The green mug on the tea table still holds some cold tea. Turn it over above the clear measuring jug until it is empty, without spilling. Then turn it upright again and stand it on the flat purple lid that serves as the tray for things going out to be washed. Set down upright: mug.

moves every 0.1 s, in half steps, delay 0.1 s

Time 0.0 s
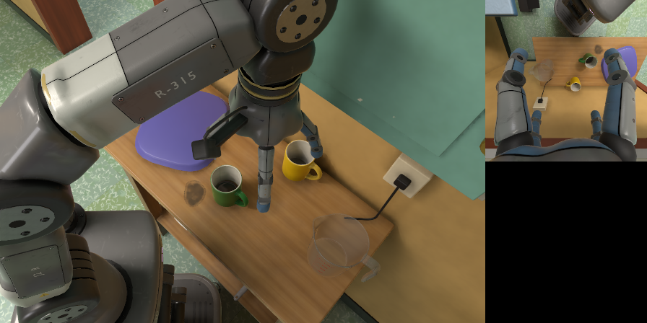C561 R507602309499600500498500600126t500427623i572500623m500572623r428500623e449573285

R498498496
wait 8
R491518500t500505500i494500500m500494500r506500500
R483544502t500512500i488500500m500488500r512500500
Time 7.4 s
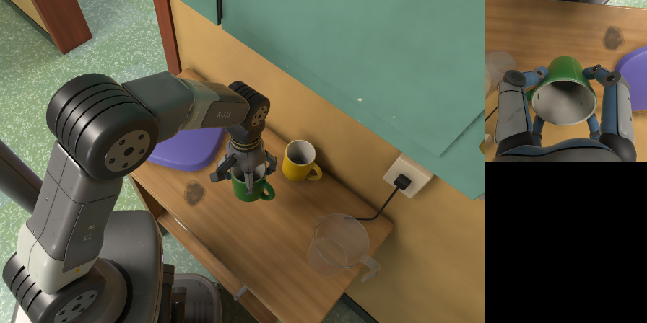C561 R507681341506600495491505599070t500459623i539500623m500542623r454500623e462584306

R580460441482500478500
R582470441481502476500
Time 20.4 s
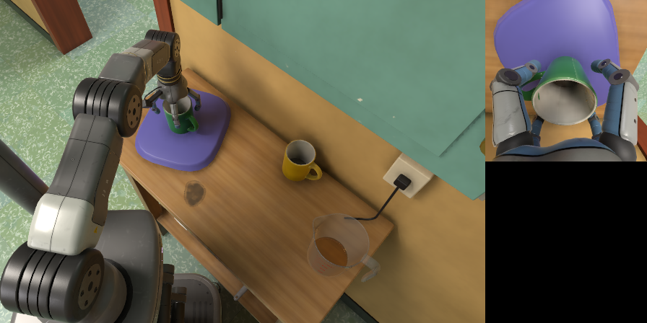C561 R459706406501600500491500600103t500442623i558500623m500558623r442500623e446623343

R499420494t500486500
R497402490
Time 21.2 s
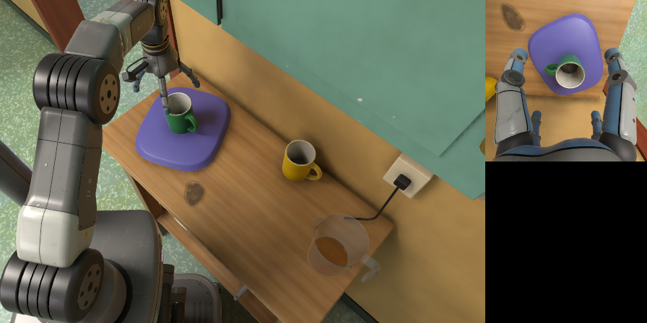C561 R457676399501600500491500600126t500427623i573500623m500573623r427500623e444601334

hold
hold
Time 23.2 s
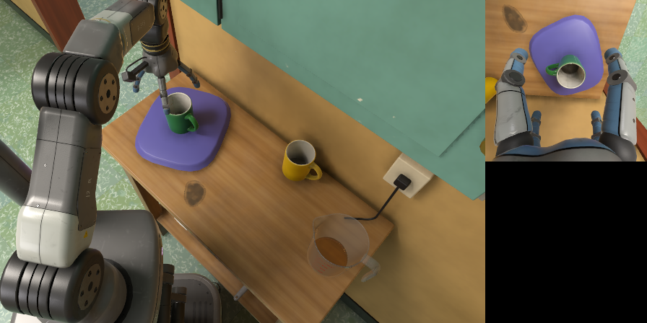C561 R457676399500600500491500600126t500427623i573500623m500573623r427500623e444601333

done
